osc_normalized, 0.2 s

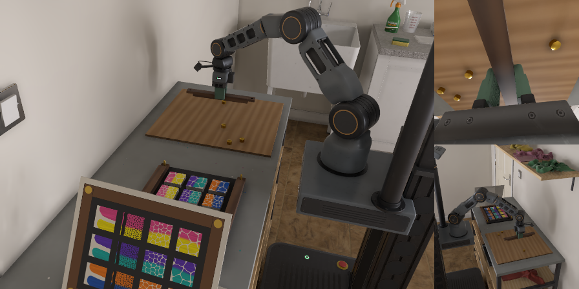R 528 -262 96, 1 -1 -100, 4 -100 1, 25. Base. Camera 221 1071 737, 19 -82 -54, -97 -25 4

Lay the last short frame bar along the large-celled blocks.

[-0.030, 0.291, 0.024, 0.000, 0.000, 0.000, 1.00, 0.000, 0.000, 0.000]
